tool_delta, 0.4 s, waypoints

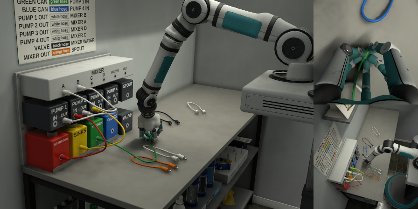R -7 620 1550, 9 87 48, 88 16 -44, 11, tips 0 -12 143, 20 -6 146, 7 10 143, -9 14 144, -15 -7 145. Base. Camera 641, 1 29 96, 100 -3 0

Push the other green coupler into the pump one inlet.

R517496468500500500489t500502498i488503494m497496498r503492496l508505495 B500500500
